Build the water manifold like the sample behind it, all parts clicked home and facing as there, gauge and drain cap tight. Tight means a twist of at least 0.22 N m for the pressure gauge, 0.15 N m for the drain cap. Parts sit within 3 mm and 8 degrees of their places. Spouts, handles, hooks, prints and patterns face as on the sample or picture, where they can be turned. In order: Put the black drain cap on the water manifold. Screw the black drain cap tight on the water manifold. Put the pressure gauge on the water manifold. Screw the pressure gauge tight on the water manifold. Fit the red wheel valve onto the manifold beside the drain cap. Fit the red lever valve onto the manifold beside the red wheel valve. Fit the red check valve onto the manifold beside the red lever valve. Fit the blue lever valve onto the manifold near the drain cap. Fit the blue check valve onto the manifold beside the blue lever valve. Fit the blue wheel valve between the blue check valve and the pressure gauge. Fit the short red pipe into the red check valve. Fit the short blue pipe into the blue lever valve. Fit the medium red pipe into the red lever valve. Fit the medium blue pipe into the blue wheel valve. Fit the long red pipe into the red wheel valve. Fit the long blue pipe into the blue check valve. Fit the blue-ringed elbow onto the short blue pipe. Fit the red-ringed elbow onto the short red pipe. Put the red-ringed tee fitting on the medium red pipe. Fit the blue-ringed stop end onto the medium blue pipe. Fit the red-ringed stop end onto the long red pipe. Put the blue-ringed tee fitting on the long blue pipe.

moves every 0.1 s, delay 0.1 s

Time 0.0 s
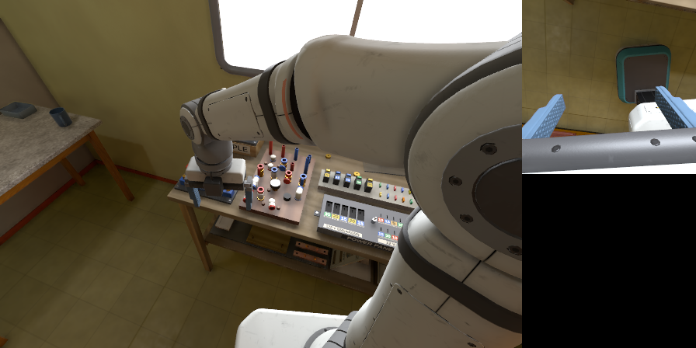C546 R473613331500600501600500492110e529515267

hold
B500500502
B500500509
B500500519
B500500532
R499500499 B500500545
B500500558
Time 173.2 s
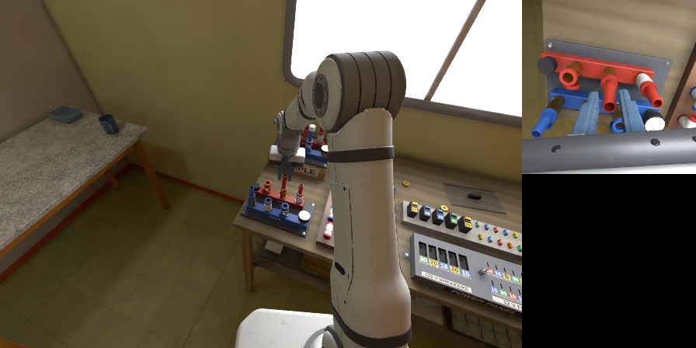C546 R517655393500600500599500486024e527538321

R511473502
R527469504
R544475508
R554485510
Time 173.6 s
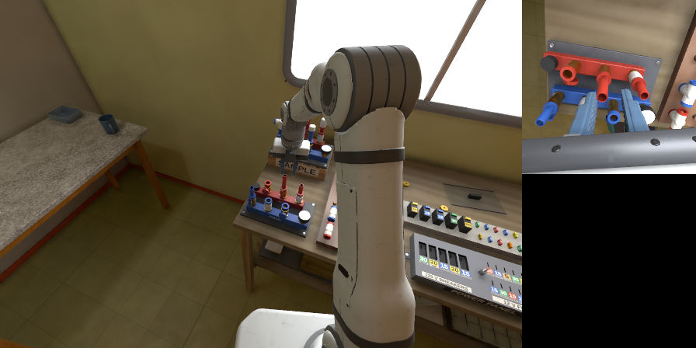C546 R521646394500600500599500486029e530534318

R558496511
R559502511
R560505510
R559507510
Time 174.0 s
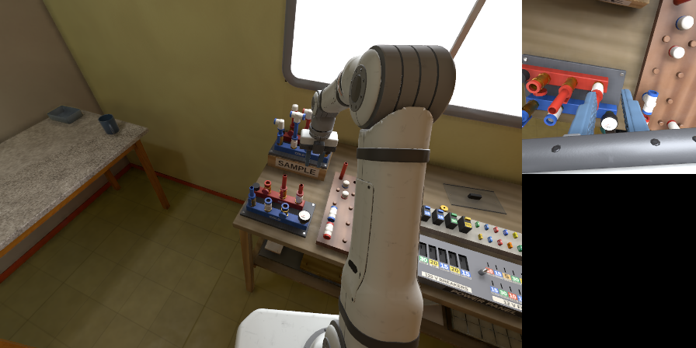C546 R544643398499600500599501486029e540535319

R559508511
R559509511
R559509511
R558510510
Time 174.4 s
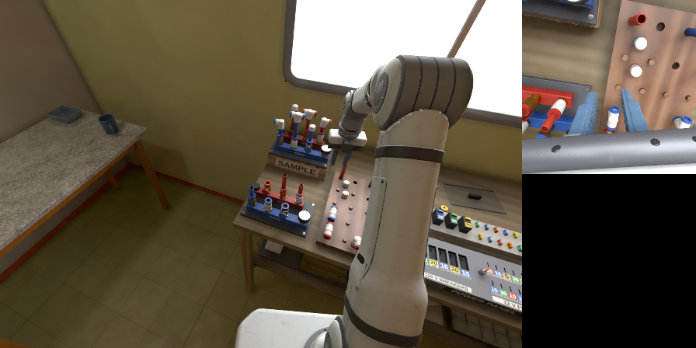C546 R568646402500600500599500486029e551540323

R558513510
R557516510
R555521510
R552526510
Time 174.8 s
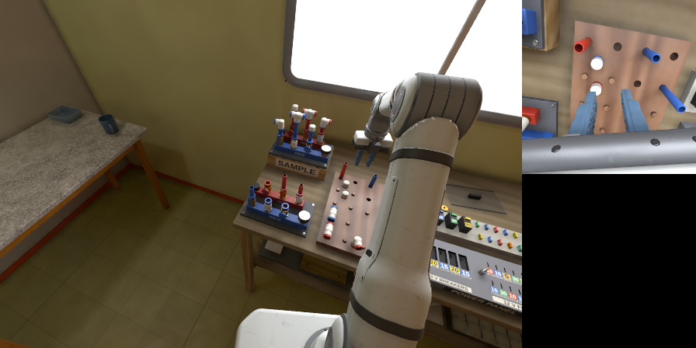C546 R591651406500600500599500486029e563549329

R541530507
R525530504
R511522502
R503510501
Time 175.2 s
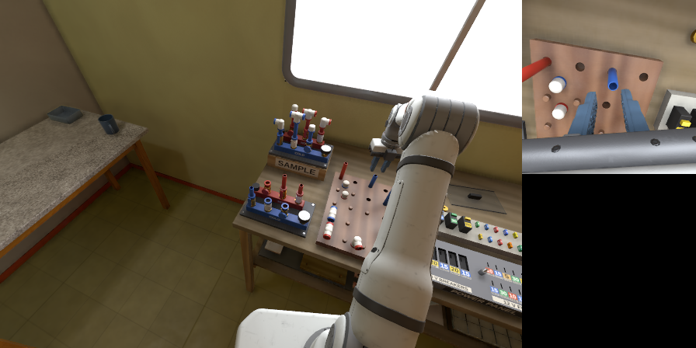C546 R607663409500600500599500486029e572561334

hold
hold
hold
hold
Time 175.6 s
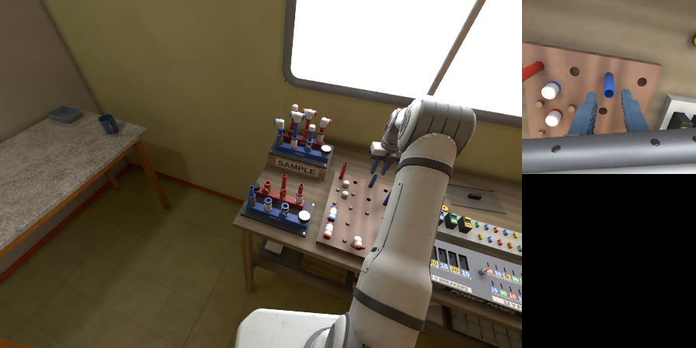C546 R609665410500600500599500486029e573563335

R500509499
R500518499
R500523499
R500520500
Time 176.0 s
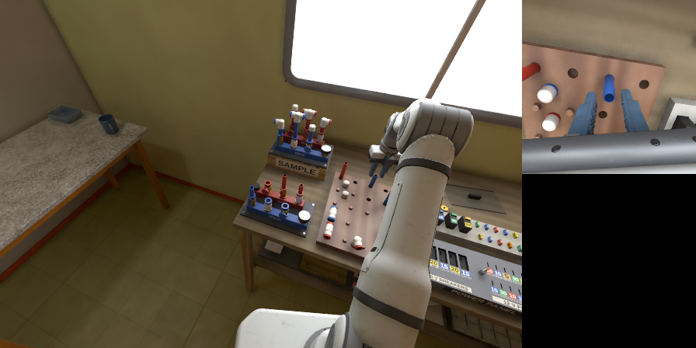C546 R608670409500600500599500486029e574564336

R500512500
R500505500
hold
R500500499500500500471
hold
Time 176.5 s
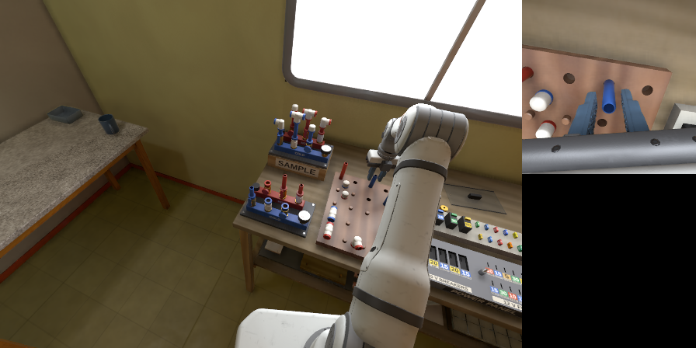C546 R609674410500600500599500486029e574567337

R500499500
hold
hold
hold
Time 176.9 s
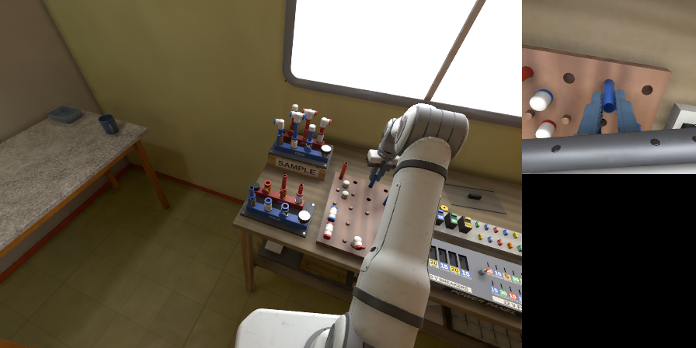C546 R609674410500600500599500486014e574567337

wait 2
R500491500
R499482499
R493470497
R484465493
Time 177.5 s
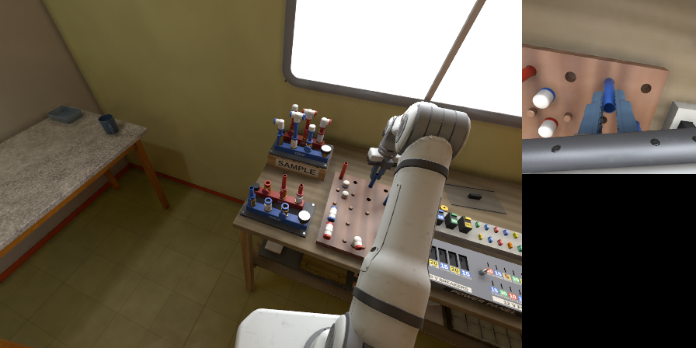C546 R608671409500600500599500486014e574565336

R470466488
R458474482
R449482479
R447487478
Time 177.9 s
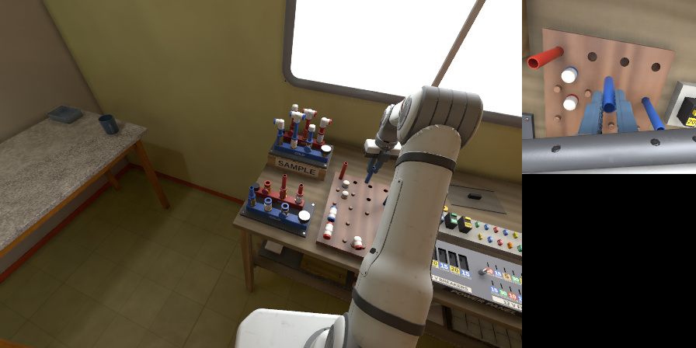C546 R598658405500600500599500486014e567553331

R446490478
R446490478
R446491478
R447491478
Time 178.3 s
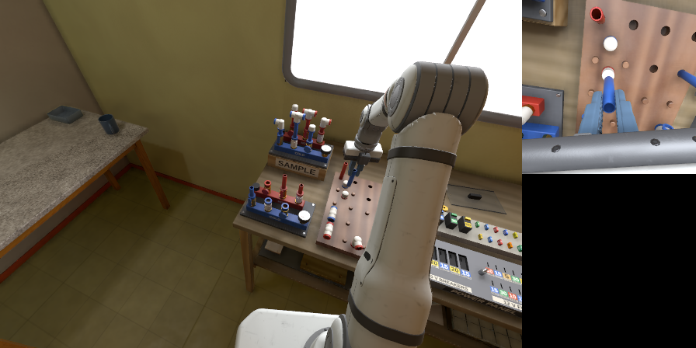C546 R576654396500600500599500486014e555541323

R447491478
R447490478
R447490478
R447491478
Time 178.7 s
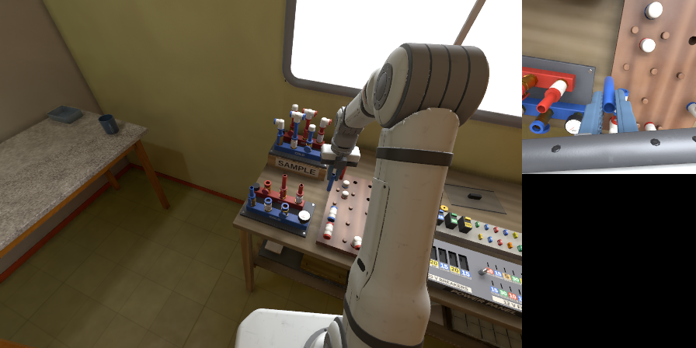C546 R555650387500600500599500486014e544533315

R446491477
R446492477499500500500
R447494478
R450499480
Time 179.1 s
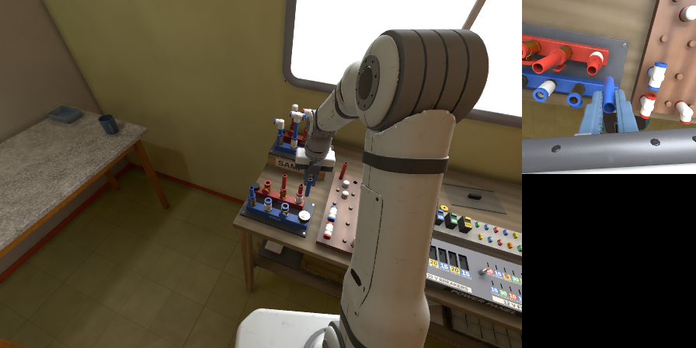C546 R533647378501600500599500486014e535528307

R463507485
R477514491
R491512496
hold
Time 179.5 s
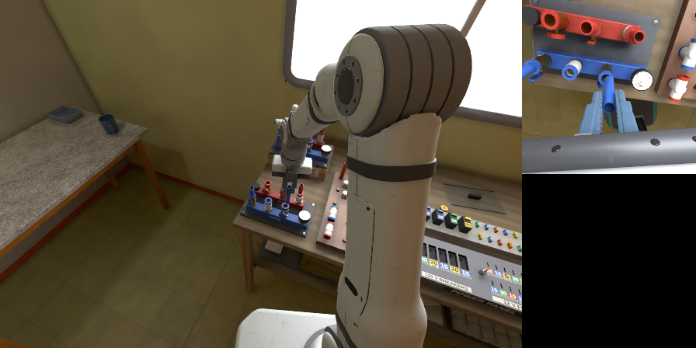C546 R518649372501600500599499486014e529527305

hold
hold
hold
R500502500
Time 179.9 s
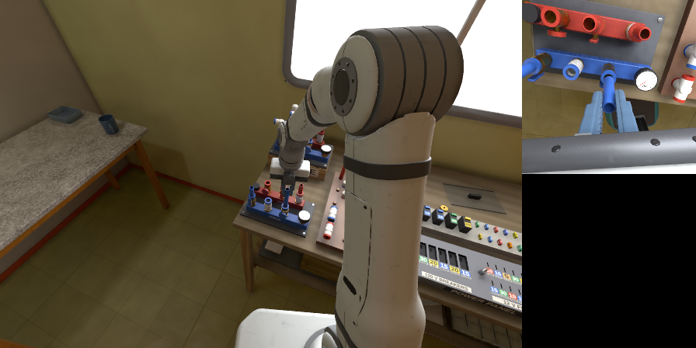C546 R517650372500600500599500486014e528527306

R500504500
R500507500
R500507500
R500507500
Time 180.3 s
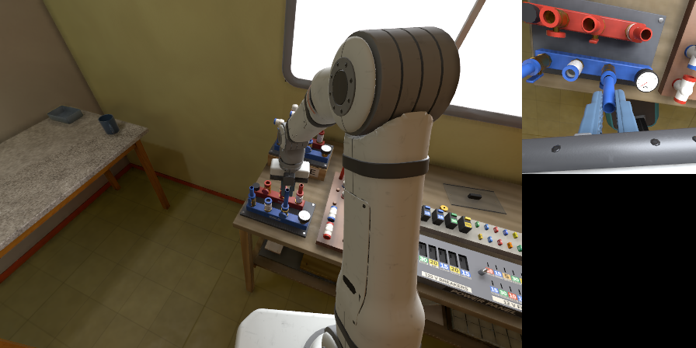C546 R517652372500600500599500486014e528528307

R500508500
R500508500
R500507500
R500507500
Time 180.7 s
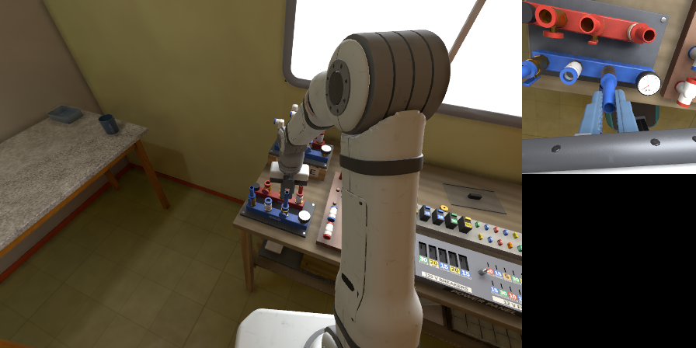C546 R517655372500600499599500486014e528529308

R500507500
R500508499
R500511500
R500514500
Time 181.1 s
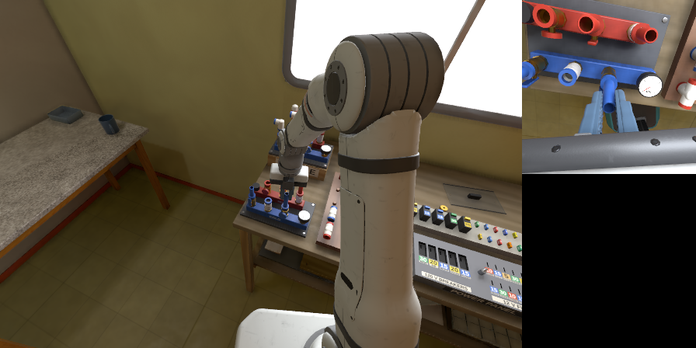C546 R517656372500600500599500486014e527529310

R500515500
R500516500
R500517500
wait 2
R500510500
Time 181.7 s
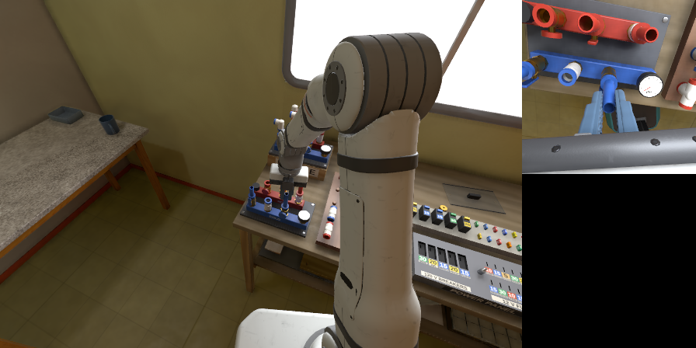C546 R517656373500600500599500486014e527530311

R500504500
R500501500
R500499500
R500498500
hold
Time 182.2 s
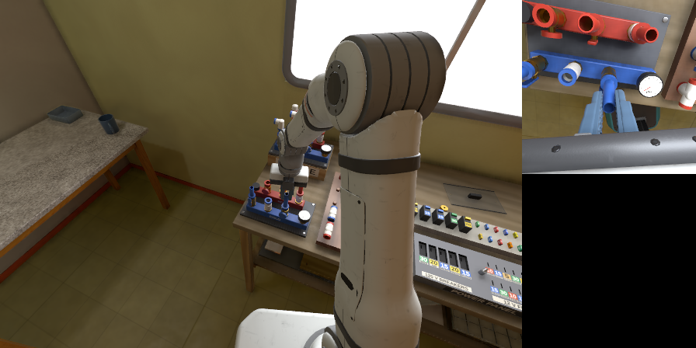C546 R517656372500600500599500486014e527529309

hold
R500500500
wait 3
R500500500500500500510
hold
hold
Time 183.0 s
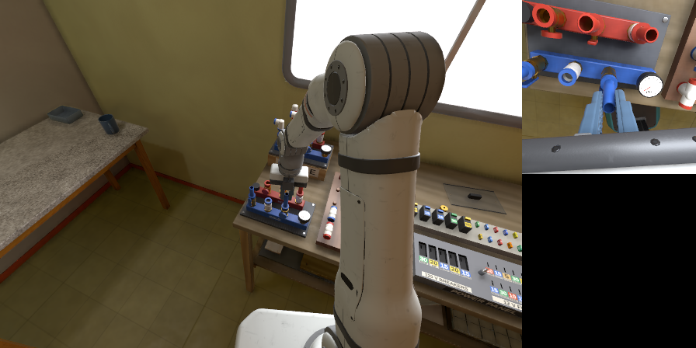C546 R517656372500600500599500486016e527529309

hold
R500495499500500500505
R500484500
R505472503
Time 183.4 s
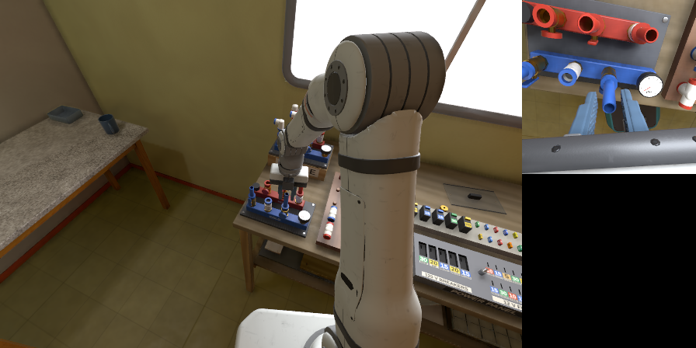C546 R517656372500600500599500486029e527529309

R515463511
R527465521
R538479530
R544495535
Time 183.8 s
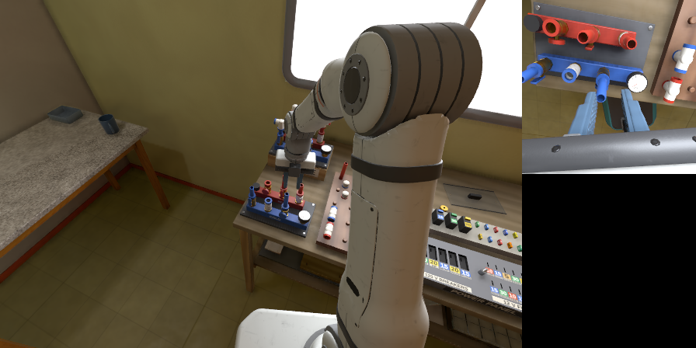C546 R522643376500600500599500486029e531526304

R547505537
R548508537
R548509536
R547509536
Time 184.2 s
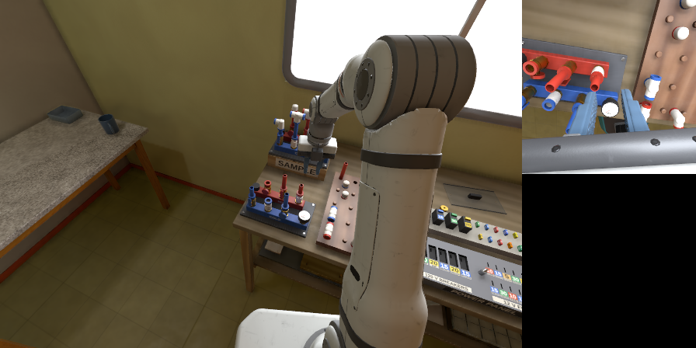C546 R540643390500600500599500486029e538531313

R547509537
R547509536
R547510536
R546513536
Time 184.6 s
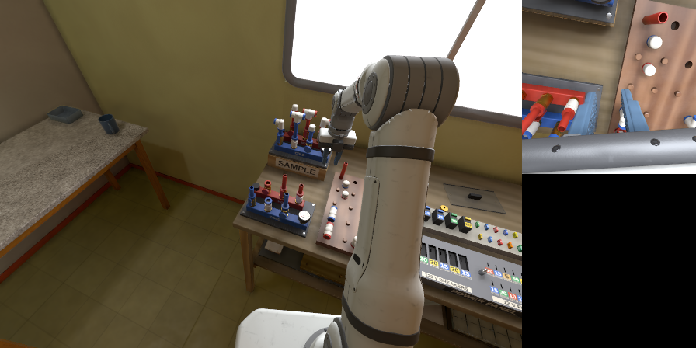C546 R559646405500600499599500486029e547541325

R545519535
R539524530
R526525520
R513521510
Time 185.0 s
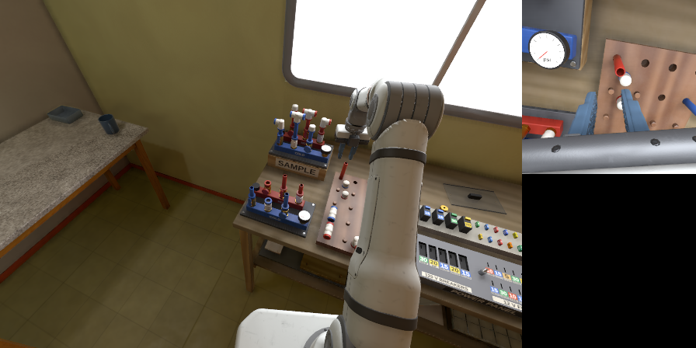C546 R577653418500600499599500486029e556556336

R504512503
hold
hold
hold
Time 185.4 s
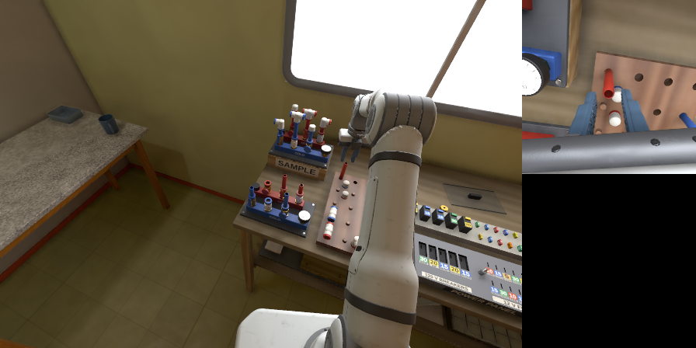C546 R581659421500600500599500486029e559561340

hold
R500508500
R500517499
R500523499
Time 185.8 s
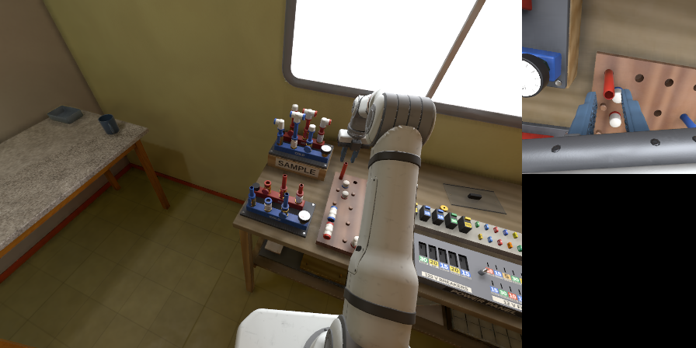C546 R581661421500600500599500486029e559562340

R500521500
R500512500
hold
hold
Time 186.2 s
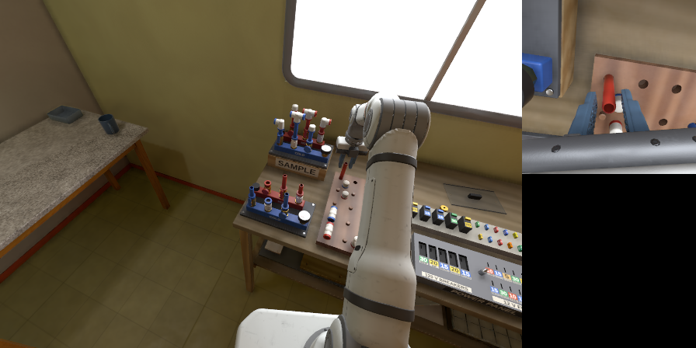C546 R581668421500600500599500486029e559565342

R500500499500500500471
hold
R500500500
hold
hold
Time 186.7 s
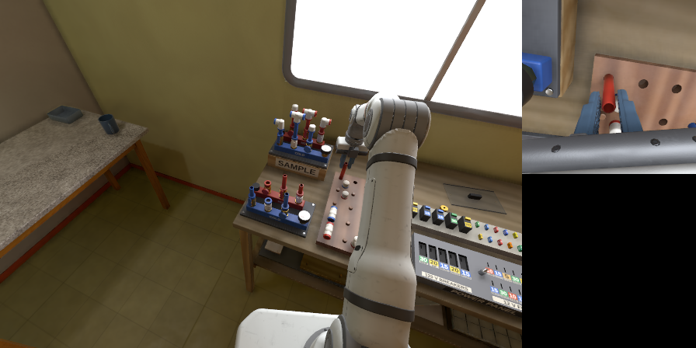C546 R581668421500600500599500486015e559565342

hold
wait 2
R500491500
R499482499
R494470498
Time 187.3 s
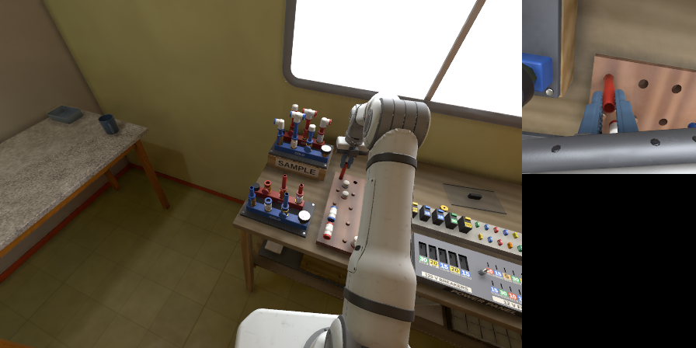C546 R581667421500600500599500486014e559565341

R487464496
R474462493
R462466489
R452473486
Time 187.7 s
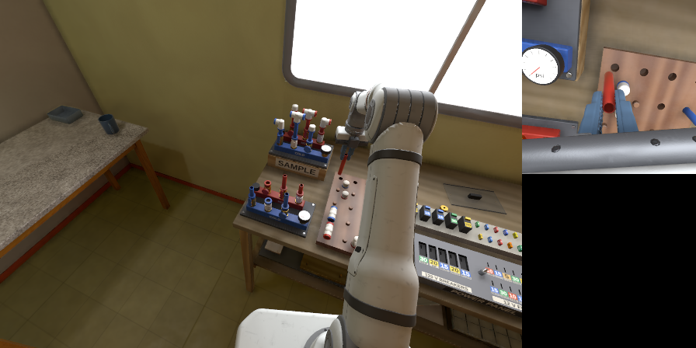C546 R575654420500600500599500486014e555557337

R448478485
R447483485
R447485485
R446488484
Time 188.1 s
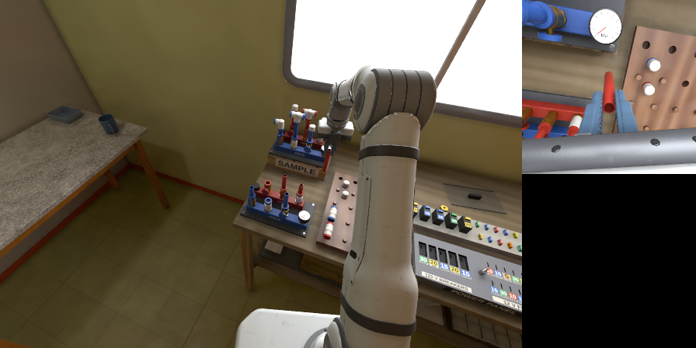C546 R555645414501600500599499486014e545546330

R446489484
R446489485
R446489485
R445490485
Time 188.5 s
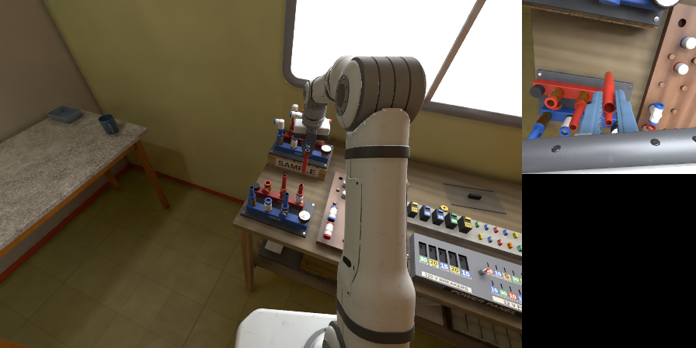C546 R534640408501600500599499486014e535540324

R445492484
R447498485
R451506486
R466516491
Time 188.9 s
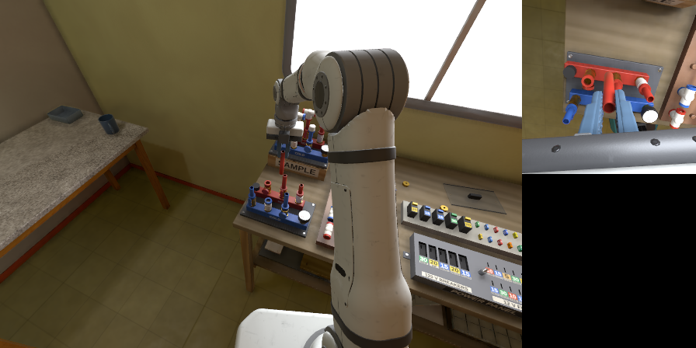C546 R512637401500600500599500486014e526536319

R482521495
R495515498
R499505499
hold
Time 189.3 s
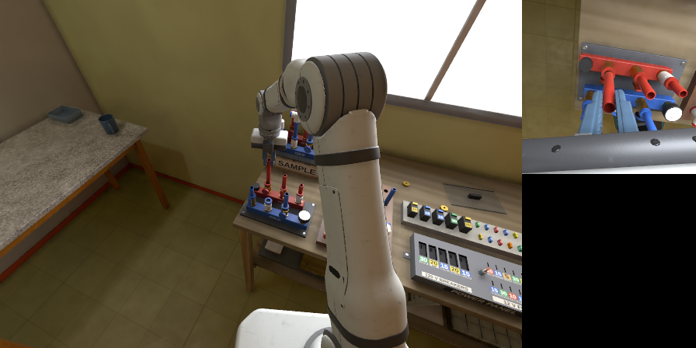C546 R502644399500600500599500486014e521538320

hold
hold
R500502500
R500505499
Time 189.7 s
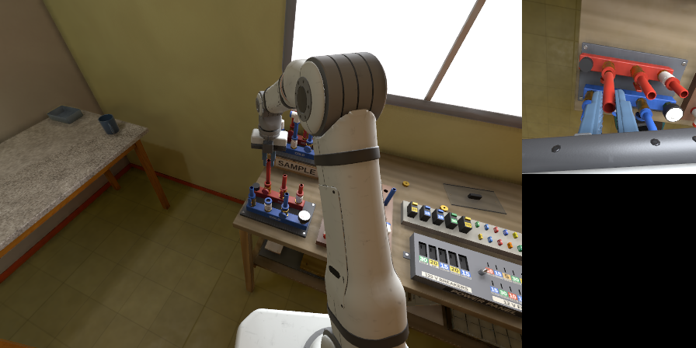C546 R502644399500600500599500486014e521538320

R500507499
R500508499
R500507499
R500508500
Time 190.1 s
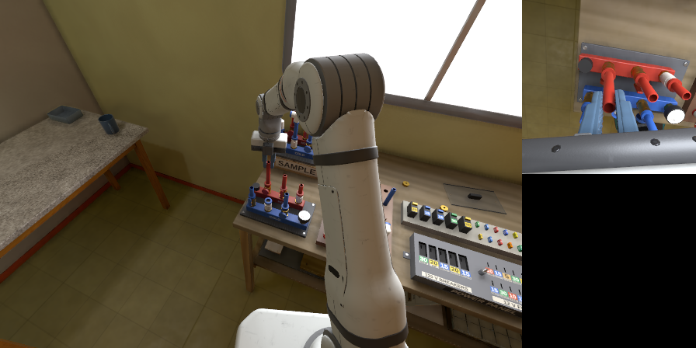C546 R502646398500600500599500486014e521539321

R500508500
R500507500
R500506500
R500507500
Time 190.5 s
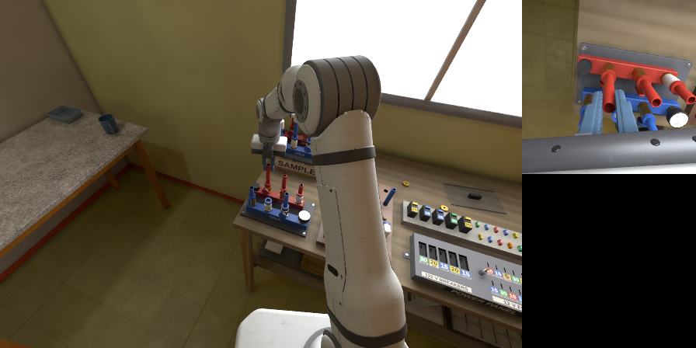C546 R502649398500600500599500486014e521540322

R500508500
R500511500
R500514500
R500517500
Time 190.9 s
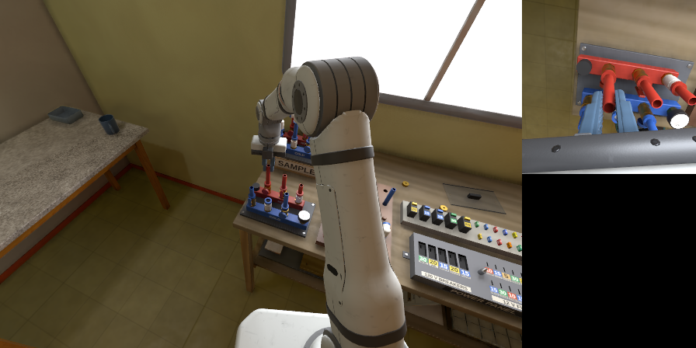C546 R502650399500600500599500486014e520540324

R500519500
R500520500
hold
hold
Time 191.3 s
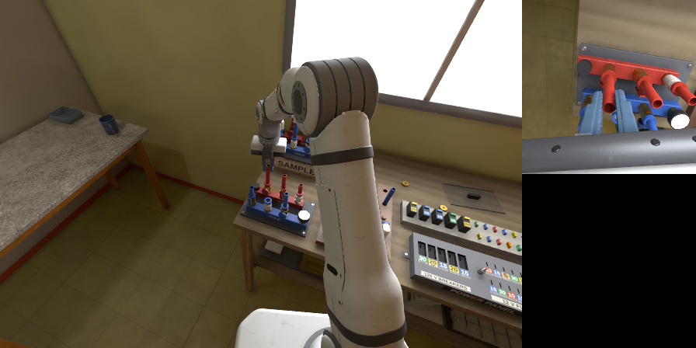C546 R502650400500600500599500486014e520541324

hold
R500512500
R500505500
R500501500
R501499500
